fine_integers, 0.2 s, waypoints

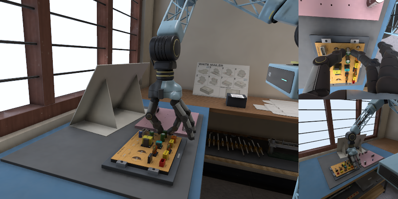R 511 177 68, -8 -1 -100, -100 -4 8, 11, tips 0 -18 175, 30 95 176, 0 16 178, -30 95 176. Base. Camera 346 827 330, 33 -92 -23, -94 -35 6
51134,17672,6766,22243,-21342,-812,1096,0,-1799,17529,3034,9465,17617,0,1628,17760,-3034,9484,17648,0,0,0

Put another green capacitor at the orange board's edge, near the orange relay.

51071,17608,6752,22244,-21337,-810,1404,0,-1984,17538,3034,9469,17612,0,1786,17756,-3034,9494,17647,10,1,3
